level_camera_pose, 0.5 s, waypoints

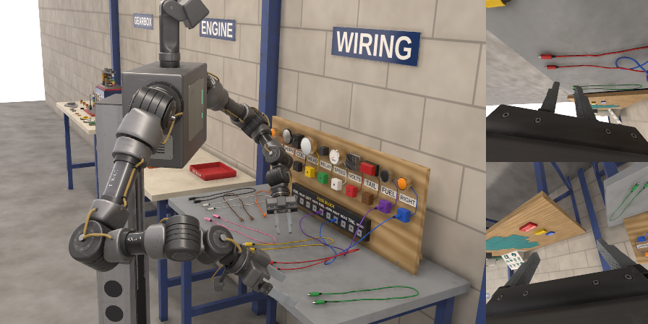R 116 632 1152, 82 57 11, -14 0 99, 110. L 165 752 1786, 8 75 -66, 99 -13 -3, 30. Base. Camera 865, 1 27 96, 100 -3 0
R529658538582557511486500599110 L541688696508575434599487497030 B500500500

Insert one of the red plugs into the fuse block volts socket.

L534694688465576445578491439030
